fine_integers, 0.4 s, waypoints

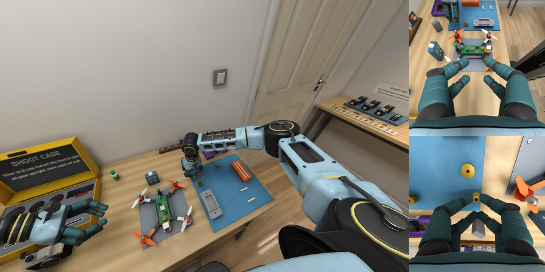R 508 -147 863, 9 1 -100, -3 100 0, 7, tips 19 -13 131, 19 11 131, -19 7 131, -19 -4 131. L 394 193 989, -2 -79 -62, -100 2 0, 26, tips 19 21 131, 19 -21 131, -19 -21 131, -19 21 131. Base. Camera 129 -35 1456, 67 -32 -67, -42 -91 0
50844,-14742,86350,-494,30472,53,742,1858,-1264,13086,1857,1098,13104,-1857,737,13079,-1857,-424,13106,39415,19276,98906,16621,-16960,8065,2559,1858,2085,13123,1857,-2094,13114,-1857,-2110,13143,-1857,2107,13107,0,0,0

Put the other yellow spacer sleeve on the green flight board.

48476,-3747,90206,-7968,29484,292,0,1858,-641,12877,1857,175,12749,-1857,-177,12715,-1857,583,12655,39434,19332,98874,16623,-16965,8076,2546,1858,2102,13128,1857,-2060,13141,-1857,-2171,13120,-1857,2160,13147,-13,-4,0
